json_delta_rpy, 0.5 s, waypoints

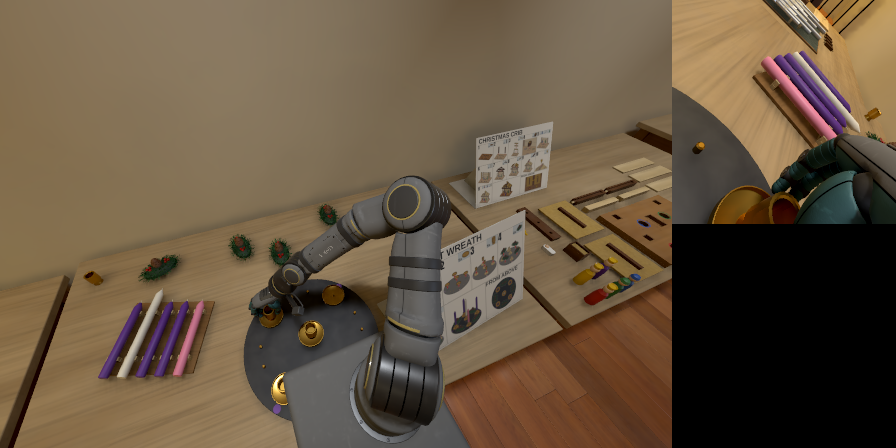R 362 193 61, -1 0 -100, 27 96 0, 33, tips 13 16 105, 17 62 105, 3 61 105. Base. Head -22 48. Camera 12 130 766, 62 -25 -74, -37 -93 0

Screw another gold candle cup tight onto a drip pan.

{"arm": {"position": {"x": 2.1, "y": -1.8, "z": 1.9}, "rotation": {"roll": 0.0, "pitch": -0.7, "yaw": 65.7}, "grip": 0.48, "thumb": {"thumb_x": 0.4, "thumb_y": -3.0, "thumb_z": -0.5}, "index": {"index_x": 0.0, "index_y": 2.6, "index_z": 0.0}, "middle": {"middle_x": 0.0, "middle_y": 4.0, "middle_z": 1.0}}, "base": {"forward": 0.1, "left": -0.2, "turn_left": 0.0}}
